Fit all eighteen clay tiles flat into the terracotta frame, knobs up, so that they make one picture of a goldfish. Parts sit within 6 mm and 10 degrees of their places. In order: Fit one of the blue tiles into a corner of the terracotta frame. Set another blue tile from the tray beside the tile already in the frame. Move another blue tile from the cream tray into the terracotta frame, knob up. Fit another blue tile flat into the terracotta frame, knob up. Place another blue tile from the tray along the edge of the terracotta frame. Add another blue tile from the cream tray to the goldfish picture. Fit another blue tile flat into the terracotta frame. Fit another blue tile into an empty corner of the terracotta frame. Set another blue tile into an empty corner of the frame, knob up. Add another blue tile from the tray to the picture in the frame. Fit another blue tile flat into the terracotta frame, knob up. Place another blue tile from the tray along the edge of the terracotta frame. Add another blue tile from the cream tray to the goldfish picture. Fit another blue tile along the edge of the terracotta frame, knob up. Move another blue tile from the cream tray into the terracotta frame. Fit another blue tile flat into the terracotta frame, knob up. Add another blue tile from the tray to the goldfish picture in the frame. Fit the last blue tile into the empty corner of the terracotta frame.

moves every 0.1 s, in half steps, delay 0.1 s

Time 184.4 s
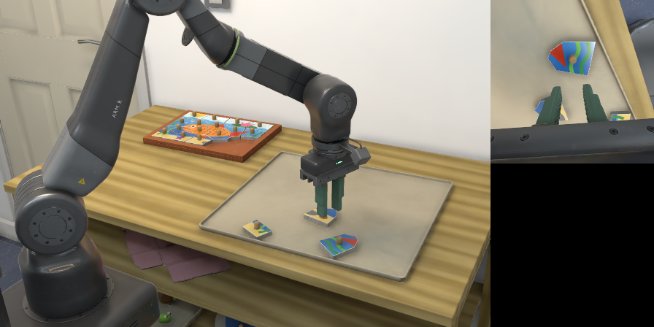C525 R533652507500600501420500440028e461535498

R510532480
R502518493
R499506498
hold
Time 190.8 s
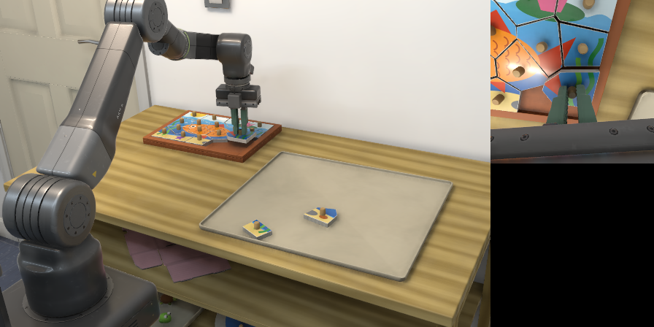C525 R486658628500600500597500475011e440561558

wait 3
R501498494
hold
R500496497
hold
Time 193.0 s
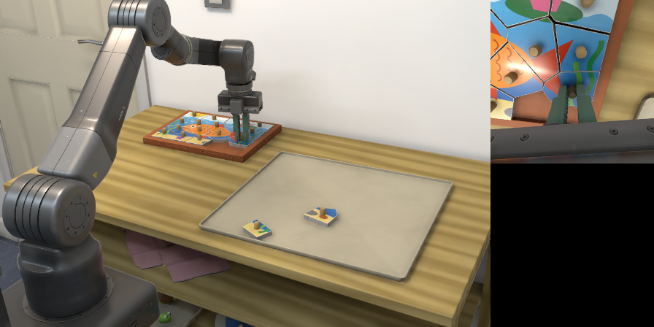C525 R487662628499600499597500474011e441563560

hold
hold
R500490497
R500472497
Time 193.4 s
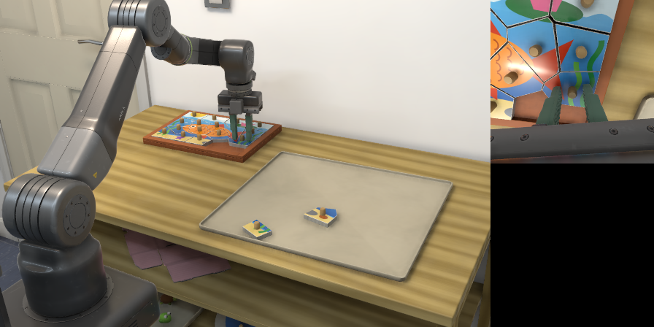C525 R487662628499600499597500474028e441563560

R503454490
R509444478502502499500
R518450458502506499500
R527466434500508500500
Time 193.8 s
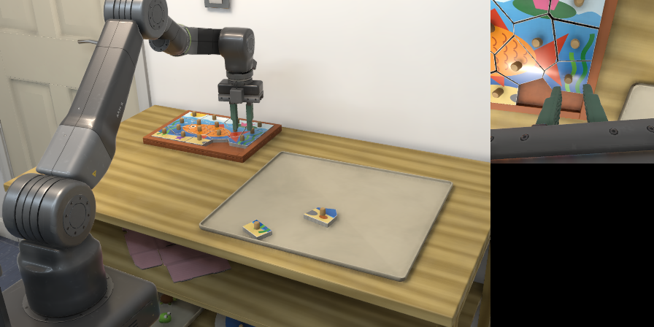C525 R489652626500600500596500473028e440559556

R535484418500508500500
R540494408500508500500
R542498404500508500500
R541498403500508500500
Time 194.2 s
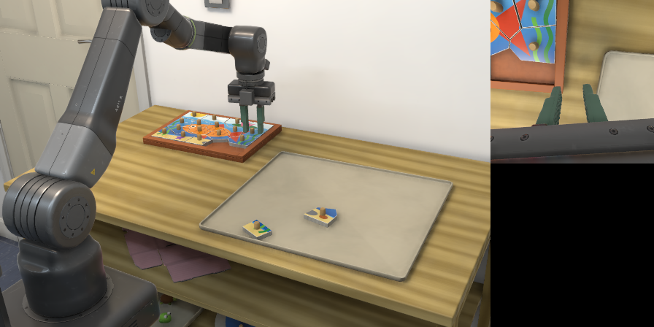C525 R496649608500600500595500467028e443550546

R541498403500508500500
R542500404500508500500
R541500405500508500500
R541498405500508500500
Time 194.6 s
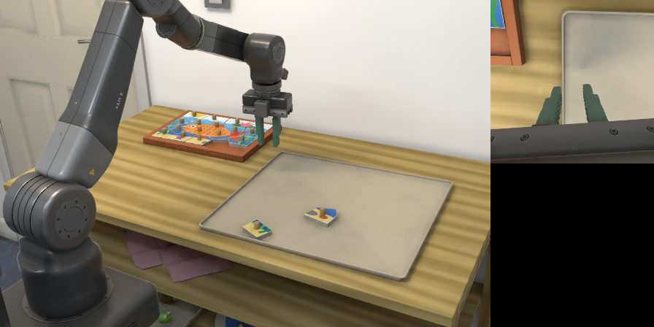C525 R506650587499600500592501462028e447543535

R540498404499508498500
R541498403499508498500
R540500404500508500500
R541498405500508500500
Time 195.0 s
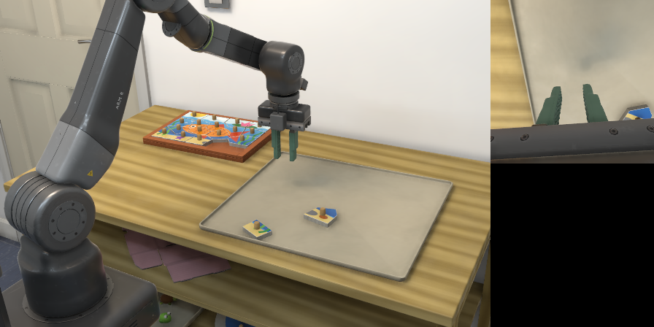C525 R515650566500600500590500456028e450539525

R541498405499508498500
R541500405499508498500
R539502407500508500500
R536506412500508500500
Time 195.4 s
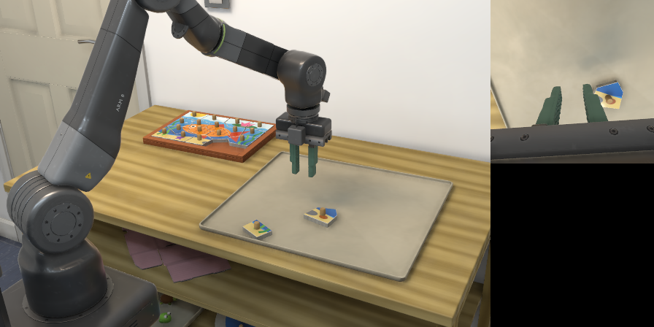C525 R524650546500600501587500451028e455537516

R530518424500508500500
R523534442499508498500
R516538462499506498500
R507532480
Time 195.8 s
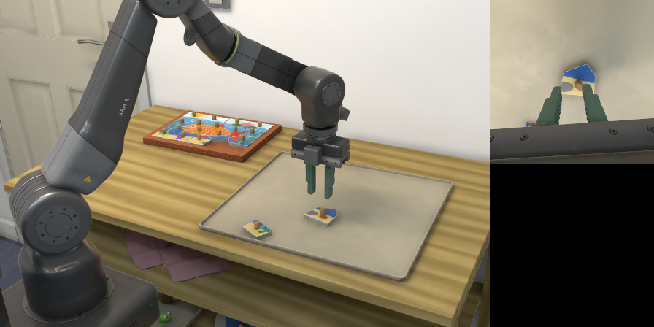C525 R530655531500600501584501446028e461538510

R501520492
hold
hold
hold
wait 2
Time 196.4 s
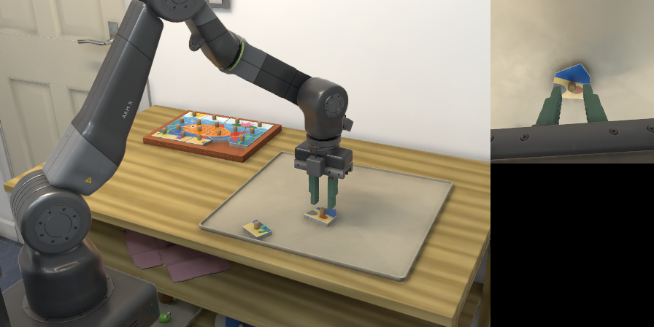C525 R531659530500600500584500445028e464540510

R496498501
hold
R496498501
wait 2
R499510498
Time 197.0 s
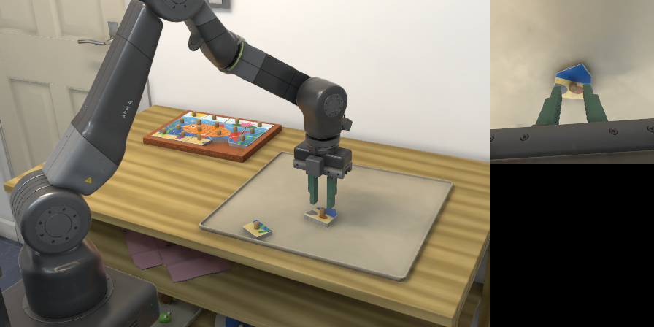C525 R531659530500600500584500445028e463540510

R498520497
R498522497
R497516500
R497508500
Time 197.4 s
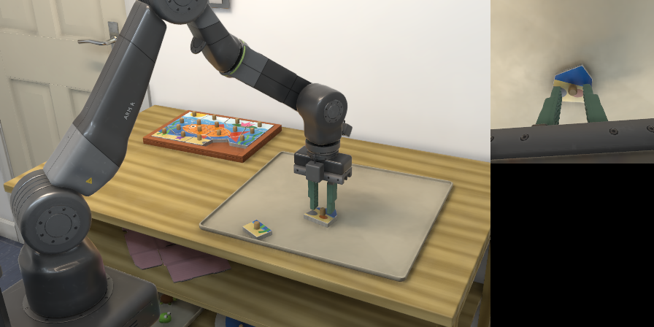C525 R531663530500600500584500445028e465541511

R497502500
hold
R499498498500500500479
hold
